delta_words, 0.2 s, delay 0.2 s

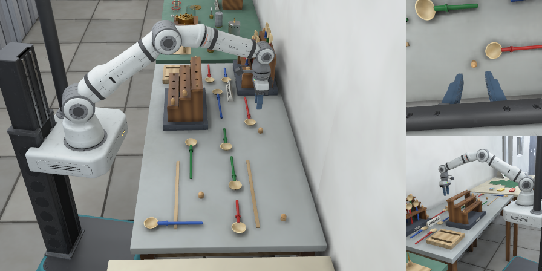R 223 975 1505, -1 100 0, -4 0 100, 37. Base. Camera 1969, 0 60 80, 100 0 0

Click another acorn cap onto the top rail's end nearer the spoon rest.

R right 20 down 69 near 3 tipaway 0 B500500500
